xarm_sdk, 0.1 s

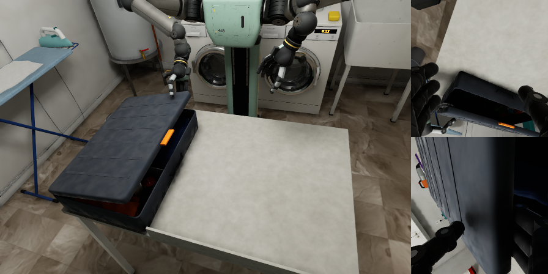R 623 -131 197, 85 11 -51, -52 20 -83, 37, tips 0 -28 145, 23 27 146, 0 26 146, -23 27 146. L 558 260 280, 14 -43 -89, 90 43 -7, 99, tips 0 59 145, 23 -58 147, 0 -58 147, -23 -58 147. Base. Camera 1447 361 853, -65 -30 -70, -32 94 -10
right.set_servo_cartesian([622.8, -131.3, 196.6, -121.6, 13.1, -90.5])
right.set_gripper_position(249)
right.move_thumb(0.0, -28.2, 144.7)
right.move_index(23.0, 27.1, 146.3)
right.move_middle(0.0, 26.5, 146.3)
right.move_ring(-23.0, 26.7, 146.4)
left.set_servo_cartesian([558.4, 260.1, 279.8, -175.7, 26.6, 117.7])
left.set_gripper_position(669)
left.move_thumb(0.0, 59.2, 145.2)
left.move_index(23.0, -58.1, 147.0)
left.move_middle(0.0, -57.8, 146.6)
left.move_ring(-23.0, -58.0, 146.9)
base.move(0.0, 0.0, 0.0)

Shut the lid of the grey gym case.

right.set_servo_cartesian([620.8, -127.2, 181.6, -121.9, 10.0, -90.5])
right.set_gripper_position(246)
right.move_thumb(0.0, -28.4, 144.6)
right.move_index(23.0, 27.0, 146.3)
right.move_middle(0.0, 26.1, 146.1)
right.move_ring(-23.0, 26.2, 146.2)
left.set_servo_cartesian([558.3, 260.0, 279.9, -175.7, 26.5, 117.6])
left.set_gripper_position(671)
left.move_thumb(0.0, 59.0, 145.0)
left.move_index(23.0, -58.5, 146.9)
left.move_ring(-23.0, -58.4, 146.8)
base.move(-0.1, 0.0, 0.0)
